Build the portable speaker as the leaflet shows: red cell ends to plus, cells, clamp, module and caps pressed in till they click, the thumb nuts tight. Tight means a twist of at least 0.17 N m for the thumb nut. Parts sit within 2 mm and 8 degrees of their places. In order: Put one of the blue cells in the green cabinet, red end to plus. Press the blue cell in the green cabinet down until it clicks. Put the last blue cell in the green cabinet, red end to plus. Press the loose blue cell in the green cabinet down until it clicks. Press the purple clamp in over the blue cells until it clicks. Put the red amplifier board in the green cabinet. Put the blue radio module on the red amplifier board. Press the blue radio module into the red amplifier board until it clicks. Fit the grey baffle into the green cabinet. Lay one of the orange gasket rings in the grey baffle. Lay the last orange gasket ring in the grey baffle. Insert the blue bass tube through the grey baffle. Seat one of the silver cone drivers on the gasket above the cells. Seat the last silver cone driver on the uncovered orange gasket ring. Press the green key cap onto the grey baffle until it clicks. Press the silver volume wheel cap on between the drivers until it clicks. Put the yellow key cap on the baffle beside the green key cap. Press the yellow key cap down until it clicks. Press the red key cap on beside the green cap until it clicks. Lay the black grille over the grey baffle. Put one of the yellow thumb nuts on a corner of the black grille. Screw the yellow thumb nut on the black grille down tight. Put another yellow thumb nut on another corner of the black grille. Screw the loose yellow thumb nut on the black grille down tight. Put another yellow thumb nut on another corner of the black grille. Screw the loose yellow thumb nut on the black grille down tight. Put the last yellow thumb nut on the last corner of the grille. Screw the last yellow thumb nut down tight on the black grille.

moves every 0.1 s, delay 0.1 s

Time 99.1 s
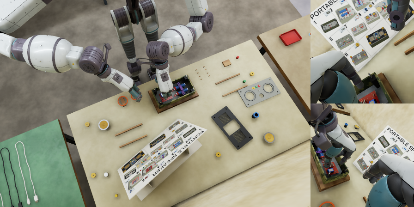C573 R460750343500600500586500449119t521486652i530630654m506630655e325689378 L506777352500600499459501591038t520480657i522399658m508446593e562771457

Lt501525495
hold
hold
hold
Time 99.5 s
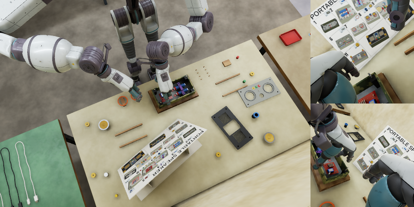C573 R460750343500600500586500448119t521486652i530630654m506630655e325689378 L506777352500600499459501591085t521513652i522371653m508446593e562771457

hold
L500489500t500495501
L503478501t500490502i499503501e502495488
L516474501t500487502i499507502e512492491
L530479502t500488501i500510502e521491501
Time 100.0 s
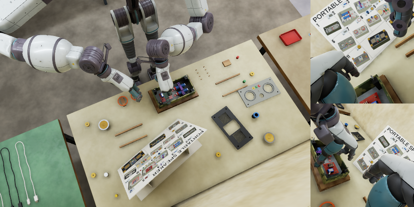C573 R460750343500600500586500449119t521486652i530630654m506630655e325689378 L507772352500600499459501591080t522509653i522371653m508446593e563770455

L543490503t500489500i500511501e528491513
L550501504t500490500i500510500e533491524
L553508505t500491499i500509499e534490530
L553508504t500491495i500510499e533488531
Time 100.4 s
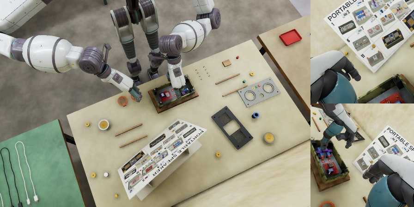C573 R460750343500600500586500449119t521486652i530630654m506630655e325689378 L526767354500600499460501591056t522492654i521387655m508446593e577765463

L552509504t501490488i500510495e531487532
L551510505t502490483i501510490e529487532
L552508504499500499500t502493486i502509485e528485530
L552509504t501494491i502509485e527484530
